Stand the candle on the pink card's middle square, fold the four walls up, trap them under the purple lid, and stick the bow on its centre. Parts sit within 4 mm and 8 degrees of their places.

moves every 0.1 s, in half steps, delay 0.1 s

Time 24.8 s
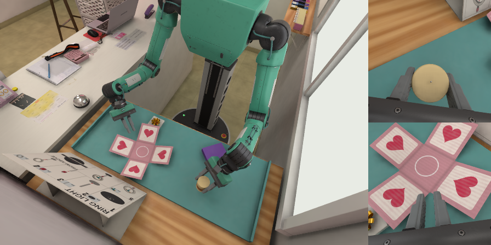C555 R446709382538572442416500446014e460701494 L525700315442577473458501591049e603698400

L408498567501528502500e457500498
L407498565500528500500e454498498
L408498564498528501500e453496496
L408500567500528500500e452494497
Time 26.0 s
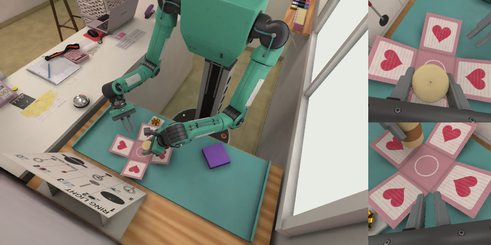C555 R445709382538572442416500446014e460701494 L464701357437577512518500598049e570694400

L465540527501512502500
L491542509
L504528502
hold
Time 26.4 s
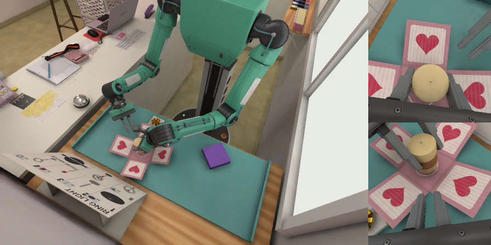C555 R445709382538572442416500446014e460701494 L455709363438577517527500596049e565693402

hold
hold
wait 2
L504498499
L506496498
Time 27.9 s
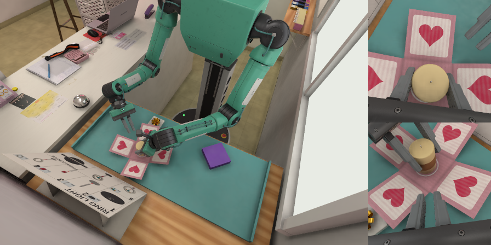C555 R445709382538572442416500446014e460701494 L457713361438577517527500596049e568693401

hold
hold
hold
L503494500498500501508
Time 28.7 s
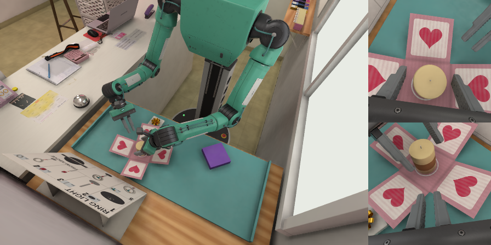C555 R445709382538572442416500446014e460701494 L458708361438576517527501596074e568693401

L503444452502496499500
L489478422502496499500
L483498407504496499500
L482506405504494499496
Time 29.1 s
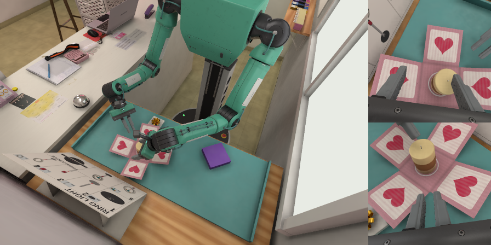C555 R445709382538572442416500446014e460701494 L458699348438577517525499597074e564688394

L483518409503494500500e472452449
L485528423500494500486e477456457
L494536453
L500536486
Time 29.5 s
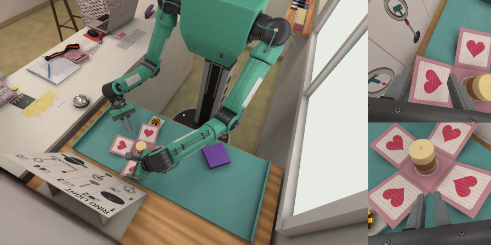C555 R445709382538572442416500446014e460701494 L454703330438577516521497598060e558678383

L503526500
hold
hold
hold
R516514484
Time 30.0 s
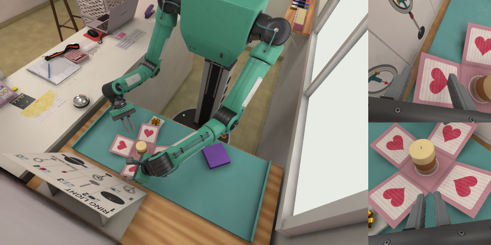C555 R445709382538572442416500446014e460701494 L454708329438577515520497598060e558678383

R529530465 L502500503
R538542454 L502510503
R539546451e529504465 L502522503
R529536465 L502532506
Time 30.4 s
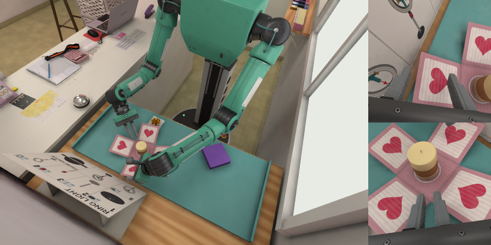C555 R450715376538572442416500446014e463701490 L454709330438577515520497598060e558678384

R514520485 L504534509503498500500
R503512498 L504520512
R503510500 L503502515500500500500
R503508500 L504484517
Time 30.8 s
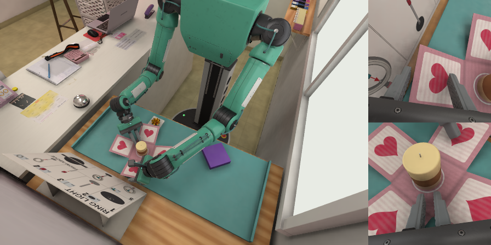C555 R454721371538572442416500446014e466702487 L454716331437576516520496598060e558680386

R503508500501500502500 L506472515
L506464523498500501500
L507458531496500501495
L510456539496500501500
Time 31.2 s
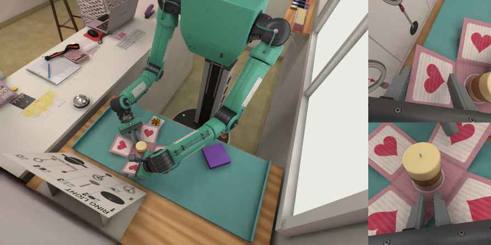C555 R454721371538572441416500446014e466702487 L455710334437576515520497598060e560682387

L511460546494500502500
L511468551494500502500
L512476555494502502500
L512488555496502501500e520522525
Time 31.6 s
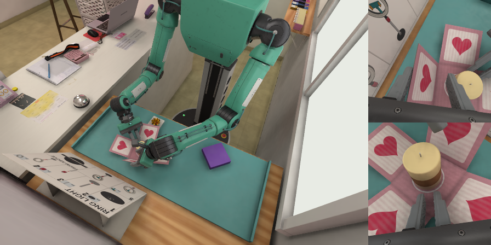C555 R454721371537572441416500446014e466702487 L457702344436576511519502598055e563687392

L511498551497500500500e519520523
L507510531e511514516
L501514512e506506508
L500516500
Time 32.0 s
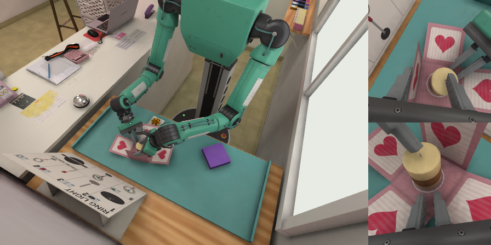C555 R454721371537572441416499446014e466702487 L459701354436577509520505598055e567692397

L500514497
L500512497
R503506500 L500512497
R503496500
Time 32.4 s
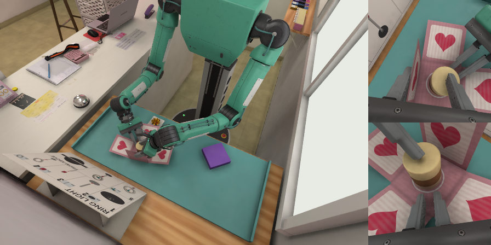C555 R454721371537572441416499446014e466702487 L459704353436576509520505598056e567692398

R499486506 L500512497
R486480525496500498500 L500512497497500500500
R470482548492502496500e494504541
R457494567491502494500e494506558
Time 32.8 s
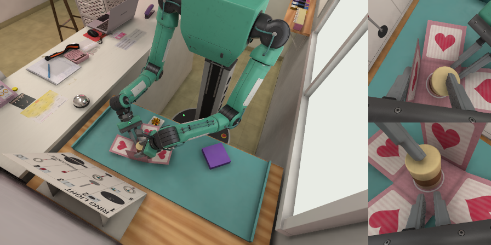C555 R453719373538571441416500446014e465702489 L458704353436576510520504598056e567692398

R452504575491500494540e492504565
R458510566494498495540e493502556
R468510549495500496540
R484508526496500498540
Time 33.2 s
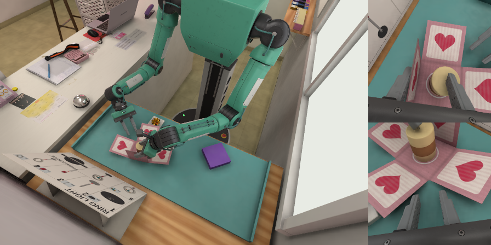C555 R443718387540566436416500446042e464703502 L459704353436576510520504598056e567692398

R496502508499500498540
R502500499500500500529
hold
hold
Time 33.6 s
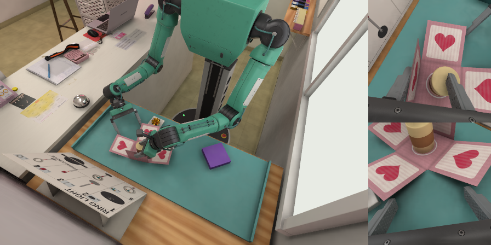C555 R441719390541564435416500446110e463703505 L459704353436576510520504598056e567692398

hold
hold
hold
R502500499
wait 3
R504498492494500495500 L502514499
R508494487486500490500 L503514500
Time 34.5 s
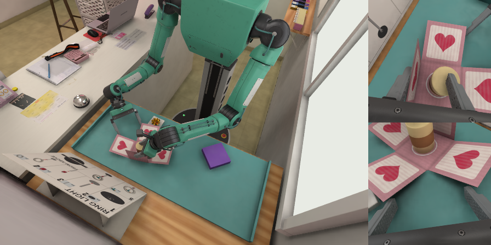C555 R441719390541564435416499446110e464703505 L459704353436576510520504598056e567692398

R508486487481500487500 L503516500
R507478493477500484500
R504474495474500484500
R504472492474500484500
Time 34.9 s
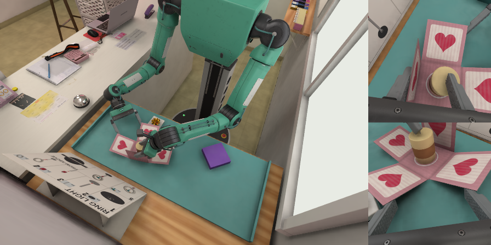C555 R443717388546551428416500446110e467704505 L459704353435576510520504598055e567692398

R506476477478494486500e511502470
R508484463485488489500
R507490454490484492500
R507494454492478496500
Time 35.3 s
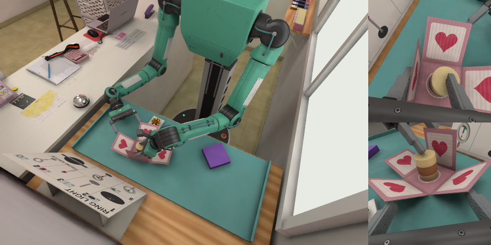C555 R443712383554534423418500443110e469704500 L459704353435575510520504598055e567692398

R509496454495474496500
R509500457497472495500
R510502459498470497500
R511502463496470498500
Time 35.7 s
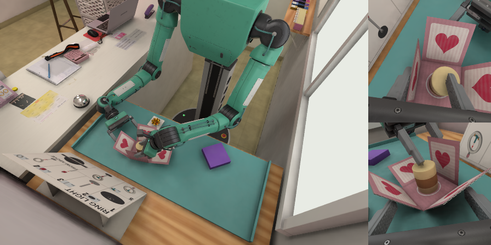C555 R444712374568529432429501429110e461700487 L459704353435575510520504598055e567692398

R511500468496468498500
R513502474498468497500
R513500476499470498500e476458427
R512502482499474498500
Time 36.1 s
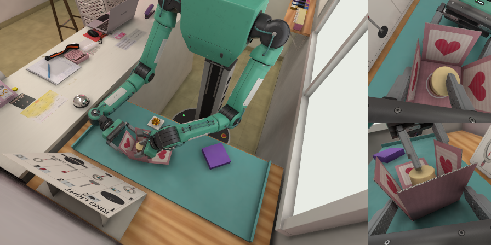C555 R446713367582525449448500415110e453692471 L459704353435575510520504598055e568692398

R506500488499484498500
hold
R501500502
hold
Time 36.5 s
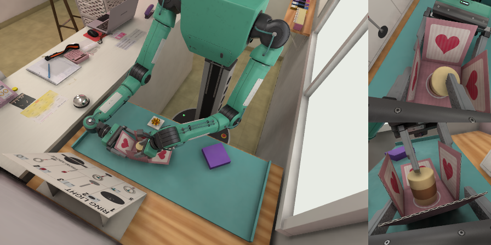C555 R447713364588524460458500409110e450687462 L459704353435575510520504598055e568692398

R503500500501498502500
R512498499500486503500
R522498499500474503500
R534494496502474506500
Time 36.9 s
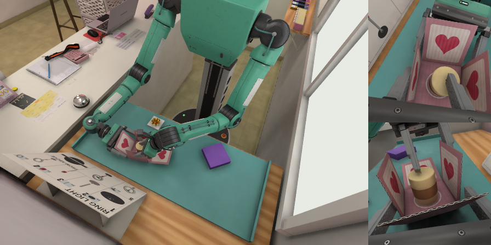C555 R448713364590525463462500407110e449686461 L459704353435575510520504598055e568692398

R540490494502482510500
R546492492501490509500
R546498492501496502500
R542504490
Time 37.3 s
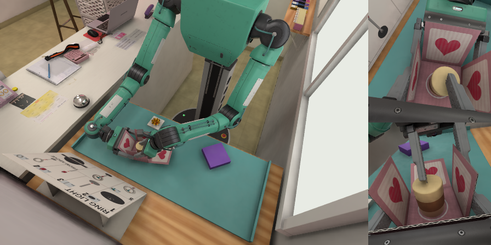C555 R456712363593530477476499403110e450683456 L459704353435575510520504598055e568692398

R538508491500500497500
R528508495
R518506497499500498500 L503514500
L504506502
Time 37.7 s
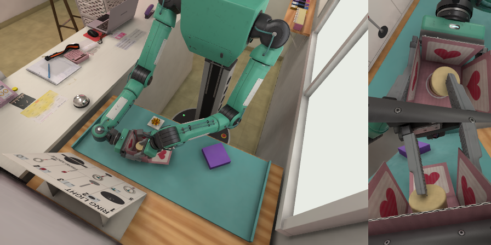C555 R464714361593528478477500403110e453684455 L459704353435575510520504598055e568692398

L503494505
L498478497
L496466488
L529474482
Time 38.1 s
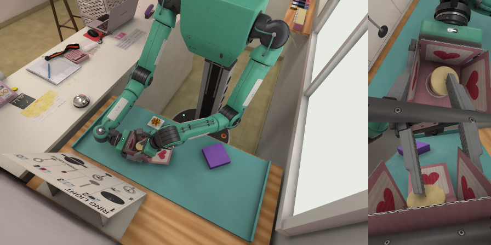C555 R464714360593528478477500403110e454685455 L458703353436576510520504598055e567692398

L567488480500500500497
L593498479
L601504483500500500478
L603514496502500499500e581522507
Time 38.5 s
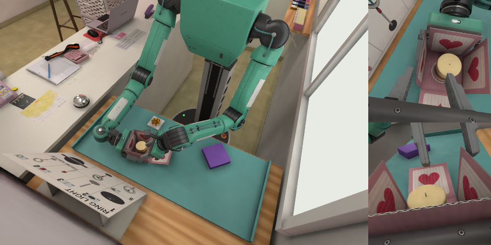C555 R464714360593528478477500403110e454685455 L469699349436576509520505598052e574693396

L598524514504502499478
L596530525506502498500
L590530527506502498489
L571526521
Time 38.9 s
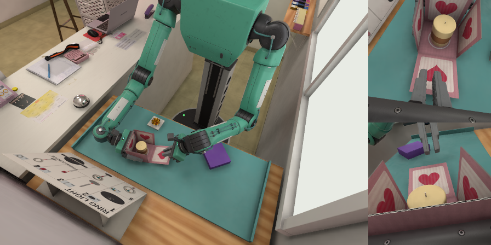C555 R464714360593528478477500403110e454685455 L491704351437576511520502598010e592698400

L552518515503500500500
L526508509
L510502503
hold
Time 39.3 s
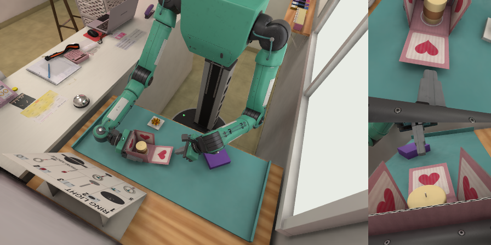C555 R464714360593528478477500403110e454685455 L502708354436576513521500598000e601701406

hold
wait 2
R502498503 L500500503
L498500504
R501498504
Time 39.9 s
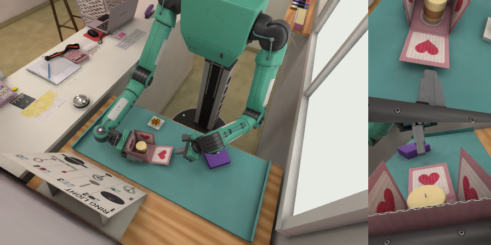C555 R464714360593528478477500403110e454685455 L502708354437576513521500598000e601701406

hold
hold
hold
L498514501
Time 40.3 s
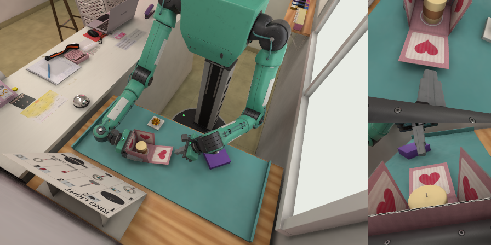C555 R464714361593528478477500403110e454685456 L502708354437576513521500598000e601701406

L496528501
L494540502
L491540504499500498500
L485530506
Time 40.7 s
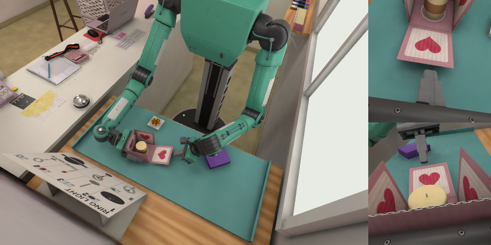C555 R464714361593528478477500403110e454685456 L501715354437576513521500598000e601701407

L479510508
L480488507500500500500
L483470504
L482458505
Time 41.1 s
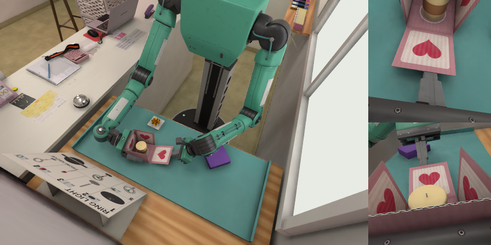C555 R464714361593528478477500403110e454685456 L497716355437577513521500598000e598701408

L476454507
L467454509
L458454510
L450460513
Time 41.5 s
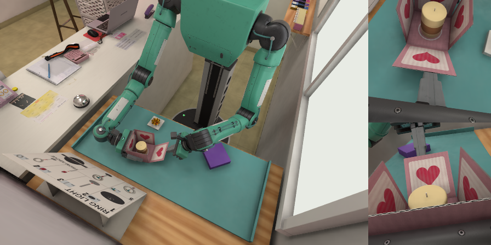C555 R464714361593528478477500403110e454685456 L490707356437577513521500598000e593700405

L448466512e455486481
L449476514
L452482512
L459490512
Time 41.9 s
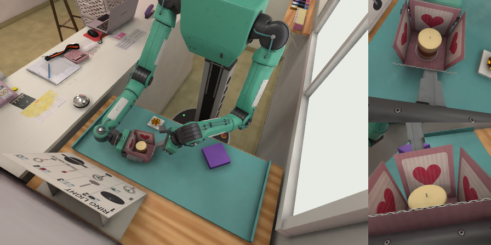C555 R464714361593528478477500403110e454685456 L479701358437577513521500598000e584698402

L467494509
L482496505
hold
hold
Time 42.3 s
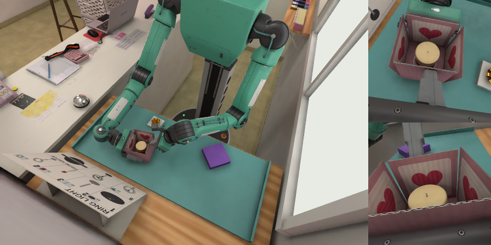C555 R464714361593528478477500403110e454685456 L473700360437577513521500598000e578697402

R501496502500500500497
R501496502500500500496
hold
R504498502500500500497
hold
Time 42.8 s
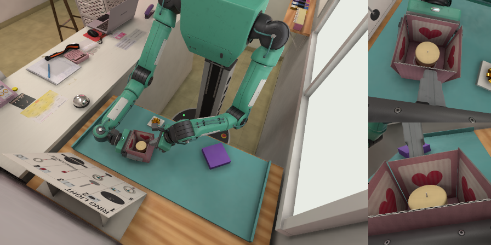C555 R464714361593528478477500403106e454685456 L473700360437577513521500598000e578697402

R502498503500500500497
R501498502
hold
hold
hold
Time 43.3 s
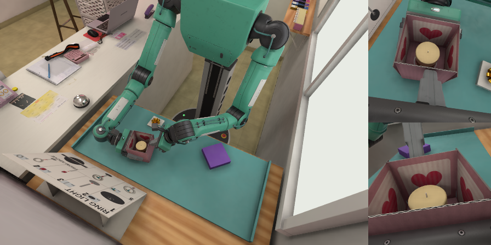C555 R464714361593528478477500403101e454685456 L474700360437577513521500598000e578697402

L510482500
L522464497500500500510
L544450493502494499500
L563452492502490499527
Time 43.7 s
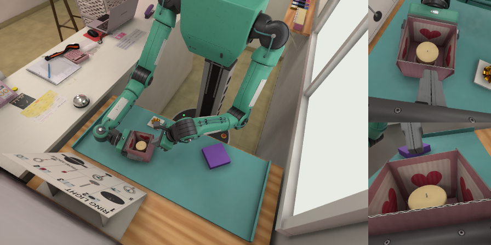C555 R464714361593528478477500403101e454685456 L476695359437577513520500598009e578696401

L585476492503484498500
L601500490506478498518e568520521
L609514492506476498500e579520530
L606516491504478499518
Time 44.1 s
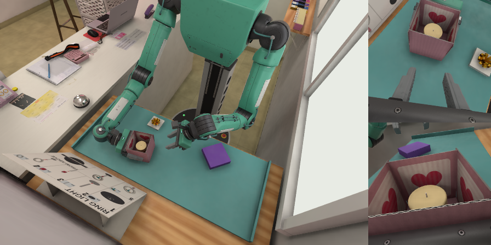C555 R464714361593528478477500403101e454685456 L495691357437577507507497600045e588699403

L605516493505478497500
L606516491505476497517
L608516490505476497500
L608516490506478498518
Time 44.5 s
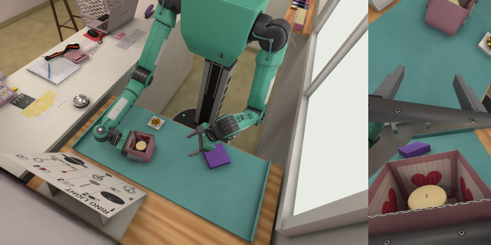C555 R464714361593528478477500403101e454685456 L518695355437578499489493599080e605702412

L606516491506478498500
L602518492505478497512
L592528492503480498500e558496545
L577538495503484498500e551496545
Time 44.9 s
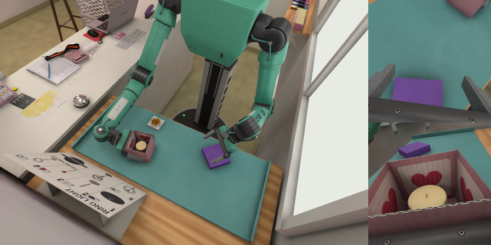C555 R464714361593528478477500403101e454685456 L540699353439579492473489596110e619703422

L545544498502490499500e528498537
L514542500
L500528503
hold
